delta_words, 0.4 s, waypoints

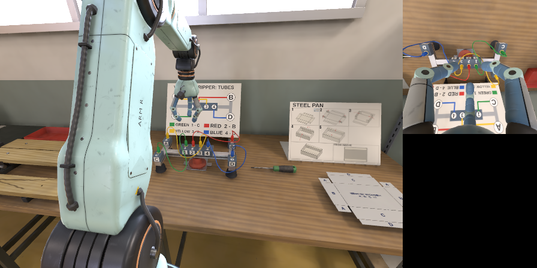R -63 280 676, -4 100 2, -79 -5 62, 51, tips 0 -33 146, 28 17 146, -29 17 147. Base. Camera 578, -1 47 88, 100 3 0

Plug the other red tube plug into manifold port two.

done
